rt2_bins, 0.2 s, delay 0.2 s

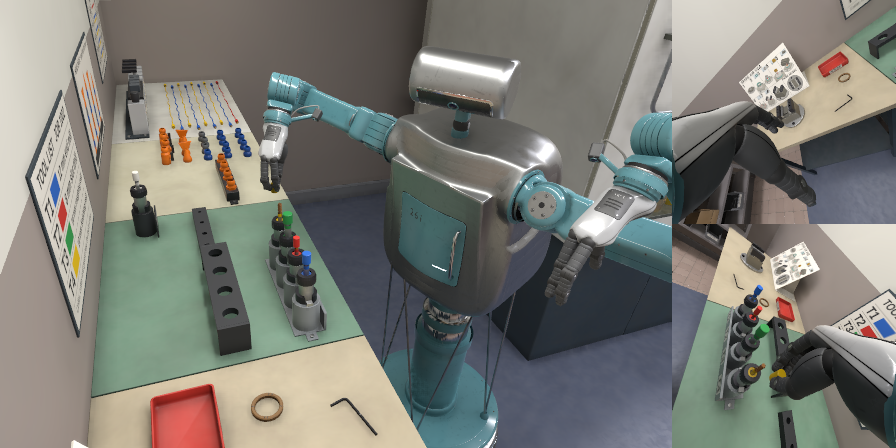R 418 -266 1072, 0 -1 -100, 82 57 -1, 8, tips 15 35 124, 24 56 125, 6 59 125. L 339 411 1181, 0 0 -100, -100 0 0, 96, tips 15 12 123, 21 -106 124, 4 -106 125. Base. Camera 980 618 1604, -56 -65 -52, -77 63 4

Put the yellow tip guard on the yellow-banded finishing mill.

0 129 131 124 128 127 130 255 128 128 128 128 128 128 128 128 128 128 128 128 128 128 128 0 128 128 128 128 128 128 128 128 128 128 128 128
